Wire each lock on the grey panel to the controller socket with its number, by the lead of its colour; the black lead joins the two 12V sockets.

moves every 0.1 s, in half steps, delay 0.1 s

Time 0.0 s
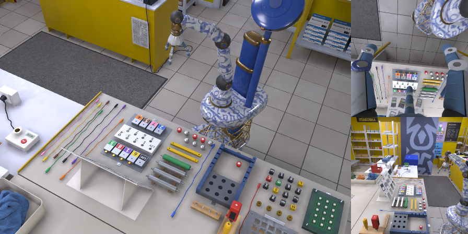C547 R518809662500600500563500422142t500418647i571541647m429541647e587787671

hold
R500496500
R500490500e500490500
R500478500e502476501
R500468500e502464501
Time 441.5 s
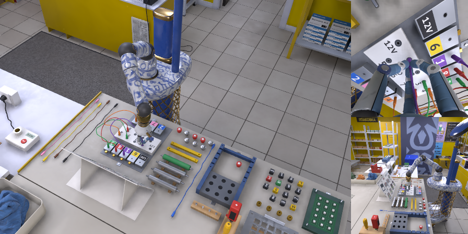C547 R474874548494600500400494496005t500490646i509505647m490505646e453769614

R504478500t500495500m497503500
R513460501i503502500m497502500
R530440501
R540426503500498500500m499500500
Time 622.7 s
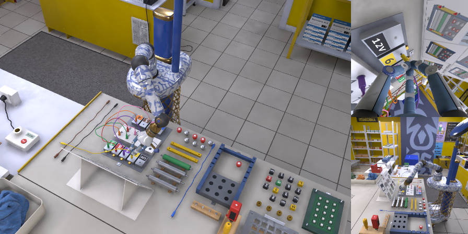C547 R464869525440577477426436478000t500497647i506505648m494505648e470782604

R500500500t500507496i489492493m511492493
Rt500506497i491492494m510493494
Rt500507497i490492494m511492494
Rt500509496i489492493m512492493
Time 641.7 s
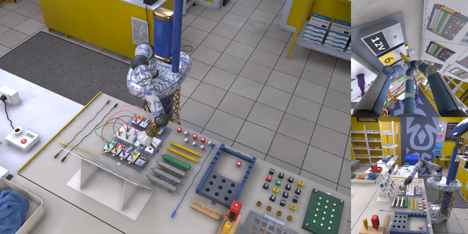C547 R463869525441577478426437478000t500496647i506505648m494505648e469782604

hold
R500500500
hold
hold
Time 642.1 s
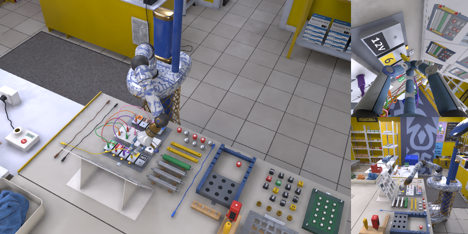C547 R463869525441577478426437478000t500496647i506505648m494505648e469782604

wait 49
R497502501
R497504501
R499506502
R499508502
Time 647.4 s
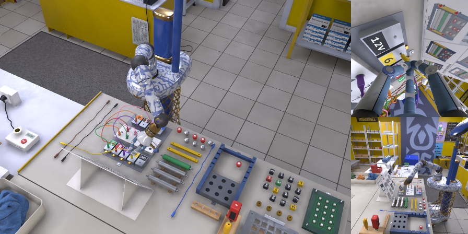C547 R463869525441577478426437478000t500496647i506505648m494505648e469782604

R499510502
R500510500t500509495i486490491m514491491
Rt500506497i490493494m510493494
hold
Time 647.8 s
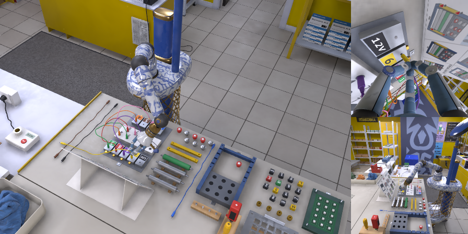C547 R463870525441577477426437478000t500497646i506506648m494506648e469782604

Ri491492494
hold
hold
hold
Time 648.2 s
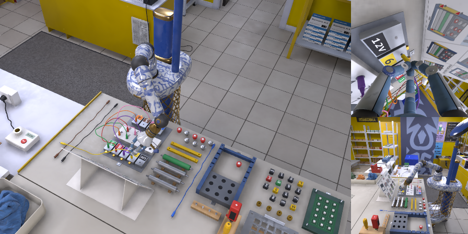C547 R463870525441577477426437478000t500497647i506507648m494506648e469782604

hold
hold
hold
hold
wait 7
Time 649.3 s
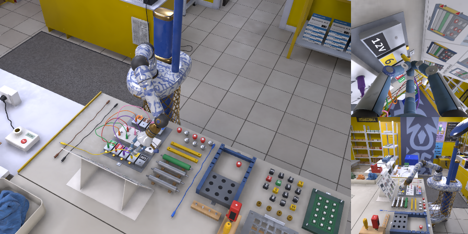C547 R463870525441577477426437478000t500497647i506507648m494506648e469782604

hold
hold
hold
hold
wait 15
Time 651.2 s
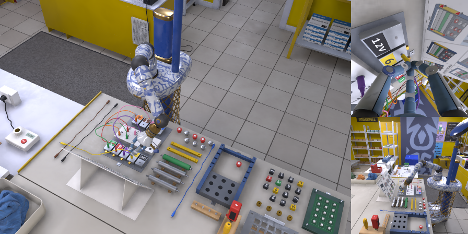C547 R463870525441577477426437478000t500497647i506507648m494506648e469782604

hold
hold
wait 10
R499508502
hold
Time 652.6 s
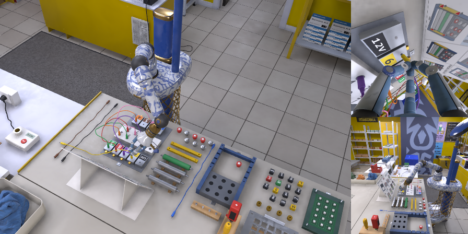C547 R463870526441577477426437478000t500497647i506507648m494507648e469782604

R500510500
R500510500
hold
hold
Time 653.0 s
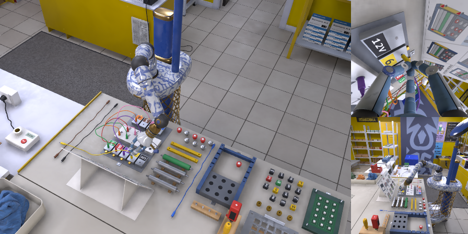C547 R463870526441577477426436478000t500497647i506507648m494507648e470782604

hold
hold
hold
hold
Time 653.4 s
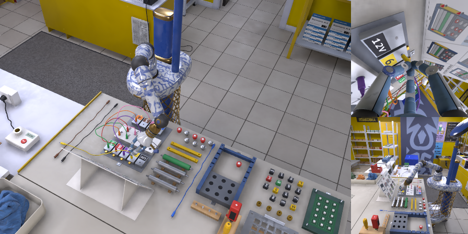C547 R463870526441577477426436478000t500497647i506507648m494507649e470782604

hold
hold
hold
hold
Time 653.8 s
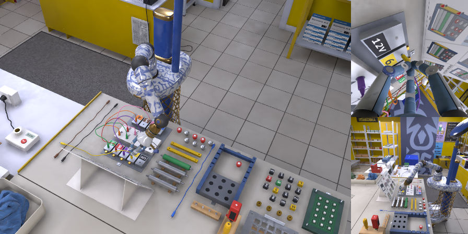C547 R463870526441577477426436478000t500497647i506507648m494507649e470782604

hold
hold
hold
hold
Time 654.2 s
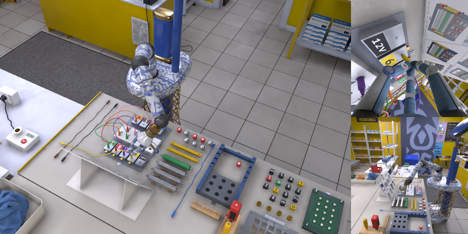C547 R463870526441577477426436478000t500497647i506507648m494507649e470782604

hold
hold
hold
hold
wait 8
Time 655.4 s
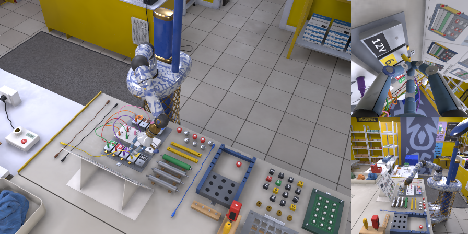C547 R463870526441577477426436478000t500497647i506507648m494507649e470782604

hold
hold
hold
hold
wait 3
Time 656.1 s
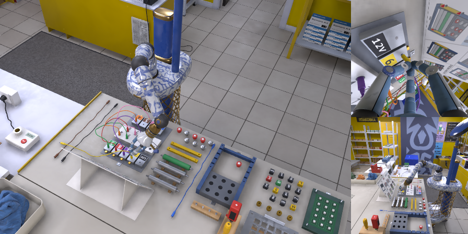C547 R463870526441577477426436478000t500497647i506507648m494507649e470782604

hold
hold
hold
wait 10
R500508500
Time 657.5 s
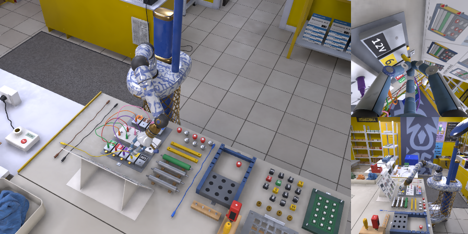C547 R463870526441577477426436478000t500497647i506507648m494507649e470782604

R500510500
hold
R500510500
R500512500
hold
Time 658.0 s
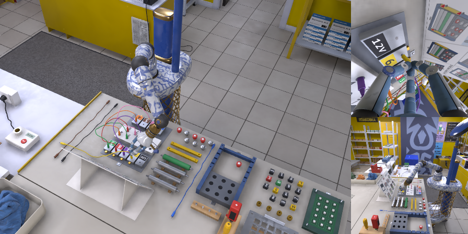C547 R463871525440577477426436478000t500497647i506507648m494507649e470783604

hold
hold
hold
hold
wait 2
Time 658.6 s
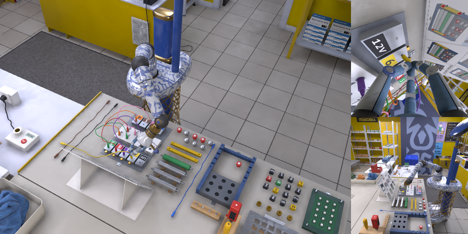C547 R463871525440577477426436478000t500497646i506508648m494508649e470783604

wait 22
R499504502t500505497i491491494m510490493
R499498502t500500498i495493496m505493495
R496496499503498493500t500494500i501497498m499497497
R493496497505498487500t500492500i504499498m497499498
